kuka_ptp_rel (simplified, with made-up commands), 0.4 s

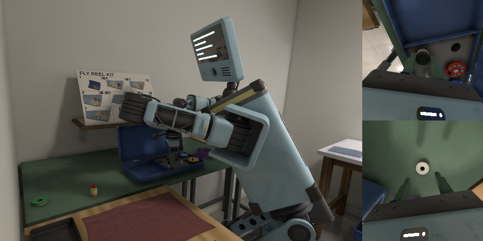R joints 130 58 -96 107 -86 90 -146, 501 -307 86, -1 -1 -100, 25 -97 1, 60. L joints 136 25 -106 124 95 -74 131, 378 66 50, 0 0 -100, 57 -82 0, 34. Torso joints 336. Base. Camera -18 959 432, 36 -91 -18, -92 -38 5

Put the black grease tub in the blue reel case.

L: PTP_REL {A1 -1.46, A2 -0.21, A3 -1.16, A4 -0.09, A5 -2.11, A6 0.83, A7 0.46}
L: GRIP(31.1)
